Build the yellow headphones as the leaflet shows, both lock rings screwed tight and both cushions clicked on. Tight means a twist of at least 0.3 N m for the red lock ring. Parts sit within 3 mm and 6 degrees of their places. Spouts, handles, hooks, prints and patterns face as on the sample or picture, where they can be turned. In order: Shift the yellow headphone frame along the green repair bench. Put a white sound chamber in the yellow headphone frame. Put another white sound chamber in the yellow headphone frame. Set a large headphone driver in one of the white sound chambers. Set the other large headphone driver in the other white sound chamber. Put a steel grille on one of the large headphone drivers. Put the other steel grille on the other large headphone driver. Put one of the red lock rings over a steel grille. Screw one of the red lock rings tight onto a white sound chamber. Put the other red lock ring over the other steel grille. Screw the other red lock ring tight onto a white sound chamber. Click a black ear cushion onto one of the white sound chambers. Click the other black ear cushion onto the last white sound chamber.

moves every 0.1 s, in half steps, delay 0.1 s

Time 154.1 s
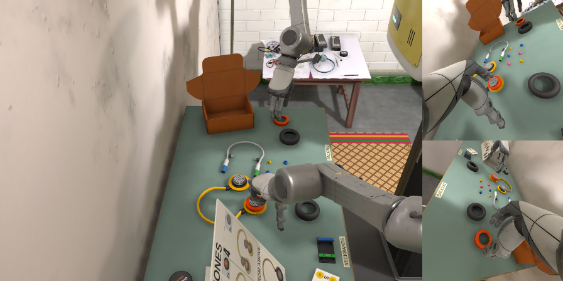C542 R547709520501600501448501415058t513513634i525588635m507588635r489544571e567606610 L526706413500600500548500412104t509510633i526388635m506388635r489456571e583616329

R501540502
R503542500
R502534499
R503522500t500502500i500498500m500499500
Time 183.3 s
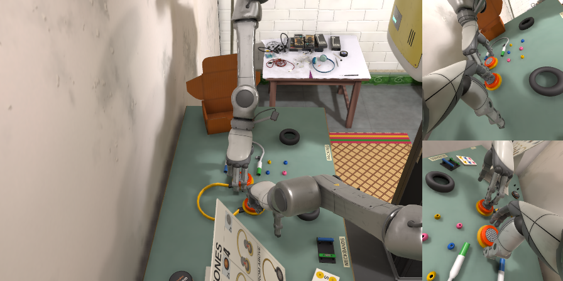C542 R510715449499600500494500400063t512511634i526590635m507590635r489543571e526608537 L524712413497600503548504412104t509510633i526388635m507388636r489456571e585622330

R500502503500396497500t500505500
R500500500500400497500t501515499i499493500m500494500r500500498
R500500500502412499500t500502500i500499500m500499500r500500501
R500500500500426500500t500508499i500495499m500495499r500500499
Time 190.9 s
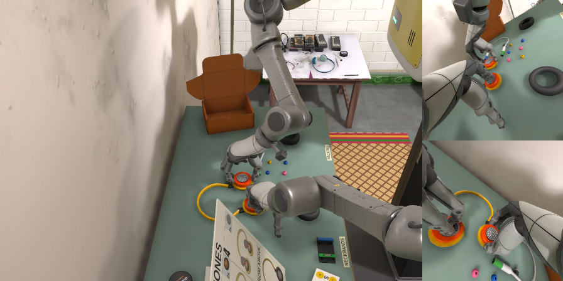C542 R510715449500600499401500517045t514520634i526581635m507582635r489547560e531622523 L524712413497600503548504412104t509510633i526388635m507387635r489456571e585622330

R500502500501500502500t500499500i500501500m500501500
hold
R501502502500496500500i500501500m500501500
R501502502500486500500t500500499i500501500m500501500e494486508
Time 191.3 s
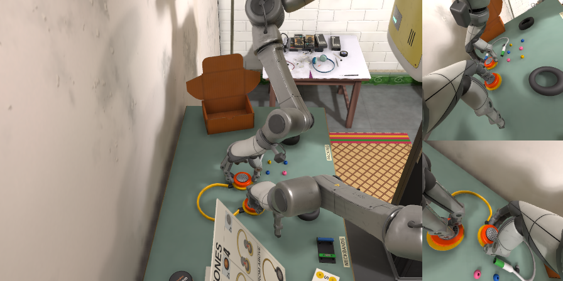C542 R510715449500600500401500516049t513518634i526583635m507584635r489547560e531622522 L524712413497600503548504412104t509510633i526388635m507387635r489456571e585622330

R501502502500470500500t500498500i500503500m500503500
R501502502500450500500t499492500i500507500m500507500r500498503e486468527
R500502503500432500500t499492500m500507500r500499505
R500500503499414498500t499495500i499504500m500504500r500499506e481452546
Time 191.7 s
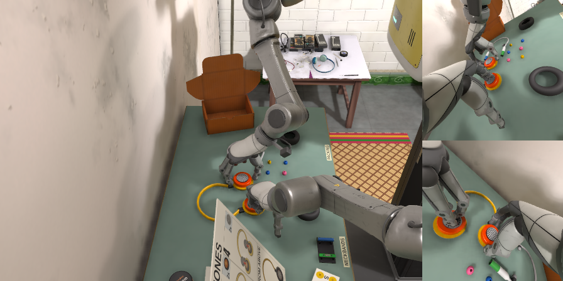C542 R510715449499600501402500482062t512512634i526589635m507590635r489545563e528616527 L524712413497600503548504412104t509510633i526388635m507387635r489456571e585621330

R501500502499402498500t500499500i499501500m500500501r500499506
R503500503499396498500t500501500m500499500r500499505e487458544
R501502504499396498500r500498504
R501502504499396498500r500499502
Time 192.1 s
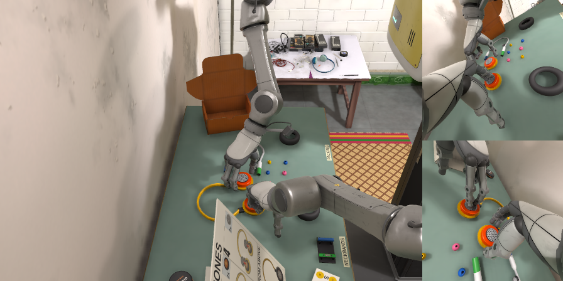C542 R510715449499600501440500420063t512511634i525590635m507590635r489544570e525607535 L524712413497600503548504412104t509510633i526388635m507387635r489456571e585622330

R500500503499396498500
R498502504499396498500
R498502504499398498500t500502500i500498500m500498500
R500502503500396497500t500505500
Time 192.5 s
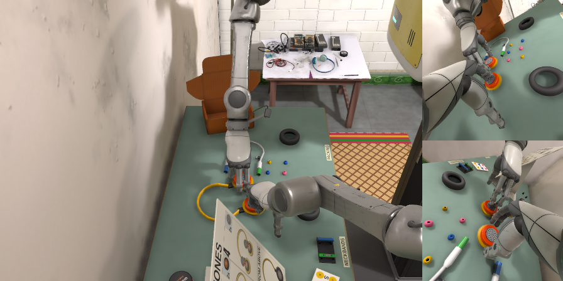C542 R510715450499600500513500401062t512512634i525590635m507590635r489543571e526609535 L524712413497600503548504412104t509510633i526388635m507387635r489456571e585622330

R501500502500398497500t501515499i500493500m500493499r500500498
R498500501500410497500t500502500i500499500m500499500r500500501
R498500501500426497500t500508500i500495500m500495500r500500499
R502502499500448500500t501517497i499491499m500492499r500500497
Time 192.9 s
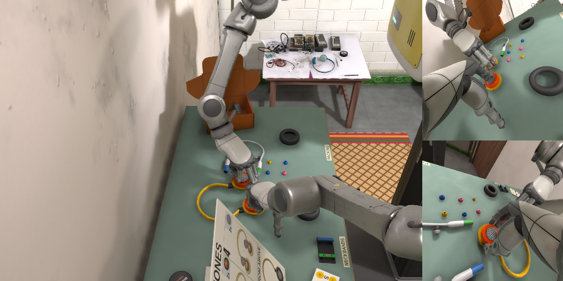C542 R510715450500600500571500430051t513519634i525586635m507586635r489543571e528614521 L524712413497600503548504412104t509510633i526388635m507387635r489456571e585622330

R502502499500470500500t502530493i499484498m499485497e512520470
R503502500500486500500t502529492m499486496r500500497
Rt503531491i499484497m500484496r500500497
Rt502531491r500500497
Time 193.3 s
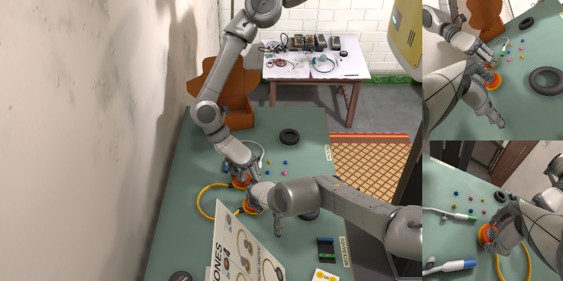C542 R510715450500600499581500441045t514521634i526582635m506583635r489544566e529616517 L524712413497600503548504412104t509510633i526388635m507387635r489456571e585622330

Rt502530491r500501497
R503502500500502500500t502531491r500501497
R503502500500512500500t502531491r500501497
R503502500500524500500t503531491
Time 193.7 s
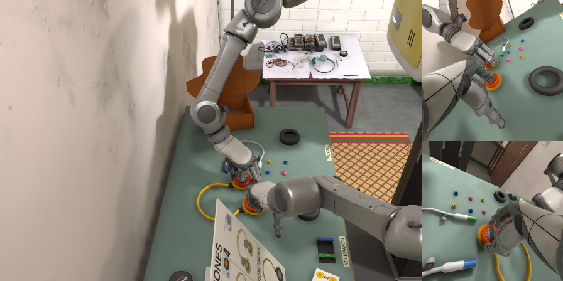C542 R510715450500600500578500438045t514521634i526581635m507582635r489545562e529616518 L524712413497600503548504412104t509510633i526388635m507387635r489456571e585622330

R503502500500542500500t503532491r500501498
R503502500500560500500t503532491r499502499
R501502502499574498500t503532491
R500502500499580498500t503532491
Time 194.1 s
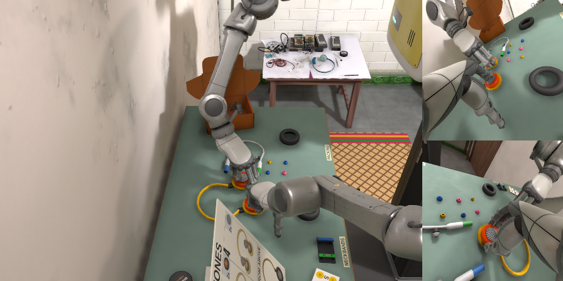C542 R510715450500600500547500412045t514521634i526581635m507582635r489547560e527612529 L524712413497600503548504412104t509510633i526388635m507387635r489456571e585622330

R502502499498582501500t503532491
R502502499498582501500t503532491m499486496
R500502500498576501500t503532491
R500504500500564500500t503531491
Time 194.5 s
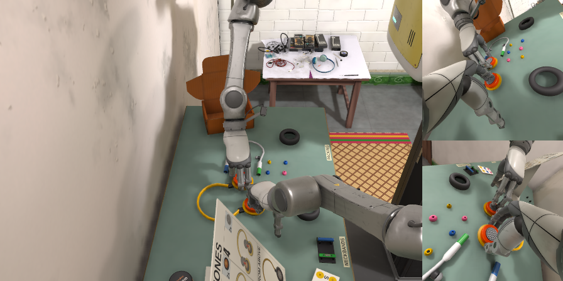C542 R510715450500600500484500401045t514521634i526581635m507582635r488547560e526608537 L524712413497600503548504412104t509510633i526388635m507387635r489456571e585622330

R500504500500548500500t503532491
R500502500498534501500t503532491
R500502500498526501500t503532491
R500504500500524500500t503532491
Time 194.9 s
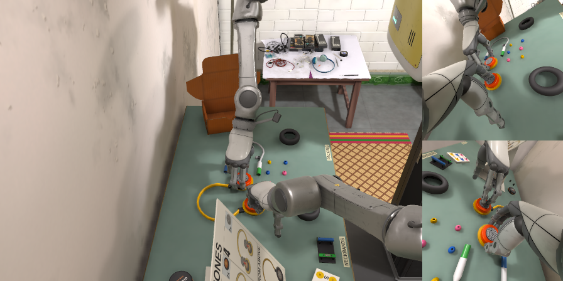C542 R510715450500600500462500408045t514521634i526581635m506582635r488547560e525607537 L524712413497600503548504412104t509510633i526388635m507387635r489456571e585622330

R500504500500524500500t503532491 Lm501506502
R500502500500522500500t503532491
R500502500500522500500t503532491
R500504500501524502500t503532491e499494486
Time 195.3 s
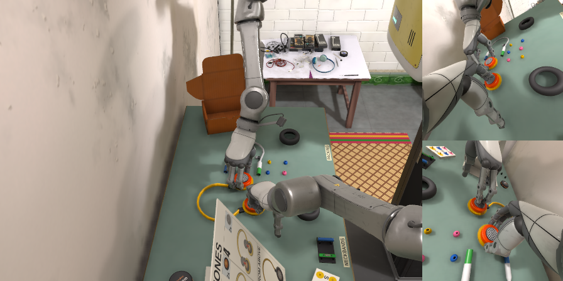C542 R510715450501600500446500416045t514521634i526581635m506582635r488547560e525606536 L524712413497600503548504412104t509510633i526388635m507387635r489456571e585622330

R500502500501524502500t503532491
R500502500500522500500t503532491
R500504500500522500500t503532491
R500502500500524500500t503532491m500486496e500500487
